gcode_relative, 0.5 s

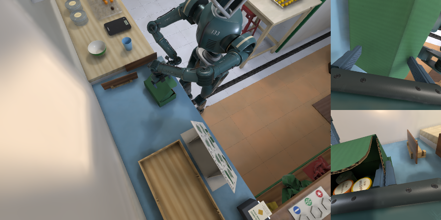R 444 -117 98, 100 0 -9, 0 -100 0, 2. L 453 6 162, -21 1 -98, -98 1 21, 108. Base. Camera 770 525 1129, -20 -31 -93, -83 55 0

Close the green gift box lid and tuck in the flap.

T1 G91 G1 X0.0 Y0.0 Z0.0 A0.0 B0.0 C0.0 S0.0
T2 G91 G1 X5.9 Y0.2 Z-25.8 A-0.1 B4.0 C0.4 S88.6
